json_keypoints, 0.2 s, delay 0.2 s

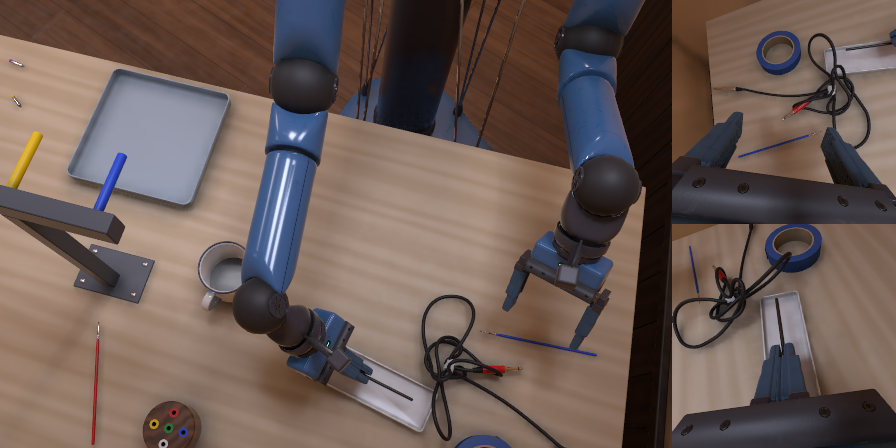R 661 -174 61, 32 62 -72, 89 -46 0, 3. L 599 89 154, 59 -16 -79, -59 -76 -28, 94. Base. Camera 765 -217 1004, -35 1 -94, 1 100 0
{"right": {"points": [622.7, -248.0, 147.6, 650.2, -168.8, 61.0, 671.0, -179.5, 60.9]}, "left": {"points": [528.6, 108.5, 249.2, 565.5, 45.9, 138.0, 632.7, 132.3, 170.1]}, "base": [0.0, 0.0, 0.000]}

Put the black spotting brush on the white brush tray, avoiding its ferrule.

{"right": {"points": [630.4, -234.9, 123.5, 659.6, -156.5, 36.9, 677.4, -165.7, 36.9]}, "left": {"points": [528.8, 108.7, 249.4, 565.7, 46.1, 138.2, 632.8, 132.4, 170.3]}, "base": [0.1, -0.2, 0.000]}
